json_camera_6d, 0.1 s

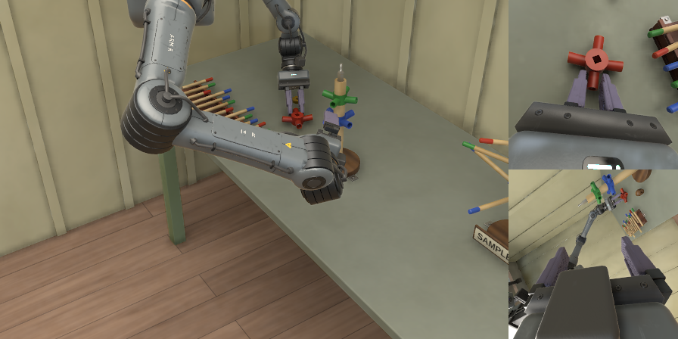R 143 -66 1471, 9 -44 89, -30 84 45, 94. L 129 -182 2152, 7 99 -13, -100 7 -4, 25. Base. Camera 1156, -3 -80 -59
{"right": {"position": [0.143, -0.066, 1.471], "rotation": [0.949, 0.311, 0.053, -0.301, 0.843, 0.446], "gripper": 0.094}, "left": {"position": [0.129, -0.182, 2.152], "rotation": [0.030, -0.135, -0.990, -0.997, 0.068, -0.039], "gripper": 0.025}, "base": [0.000, 0.000, 0.000]}

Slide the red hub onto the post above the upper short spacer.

{"right": {"position": [0.143, -0.066, 1.471], "rotation": [0.949, 0.311, 0.053, -0.301, 0.843, 0.446], "gripper": 0.094}, "left": {"position": [0.129, -0.182, 2.152], "rotation": [0.030, -0.134, -0.990, -0.997, 0.068, -0.039], "gripper": 0.000}, "base": [0.000, 0.000, 0.000]}
